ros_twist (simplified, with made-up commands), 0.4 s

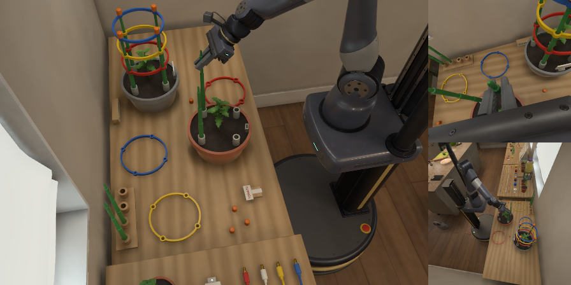R 501 -184 362, 70 3 -72, 4 -100 -1, 8. Base. Camera 598 684 1213, -9 -55 -83, -98 17 -1

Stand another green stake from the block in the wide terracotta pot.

twist: {linear: {x: 0.000, y: 0.000, z: -0.060}, angular: {x: 0.00, y: -0.01, z: 0.00}}
gripper: {position: 0.000}
cmd_vel: {linear: {x: 0.000, y: 0.000}, angular: {z: 0.000}}
